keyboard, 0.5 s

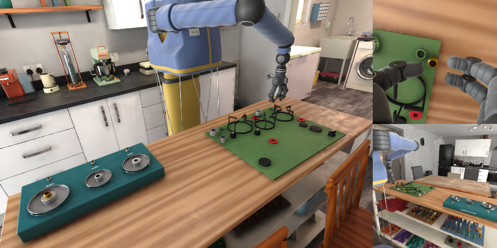R 540 518 1231, -1 100 0, 79 1 61, 35, tips 0 -30 159, 15 28 160, -15 28 160. Base. Camera 584, -3 47 88, 100 7 0

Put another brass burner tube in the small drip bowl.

> d1 f11 w1
